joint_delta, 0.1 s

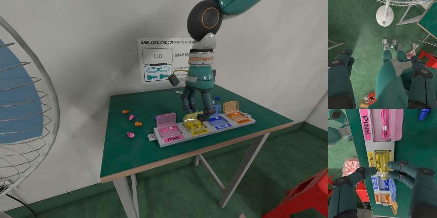R joints 95 92 -112 126 89 -57 76, 311 -340 44, -10 4 -99, 89 -45 -10, 21, tips 0 -20 130, 12 18 131, -12 19 130. L joints 152 79 -109 138 -49 76 -15, 259 169 317, 0 0 -100, 0 -100 0, 126, tips 0 75 145, 12 -74 147, -12 -74 147. Torso joints 472. Base. Head -45 31. Camera 171 -64 247, 61 -61 -51, -71 -71 0

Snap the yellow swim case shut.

R494505498528478503528499i500500501m500500500 B500500500
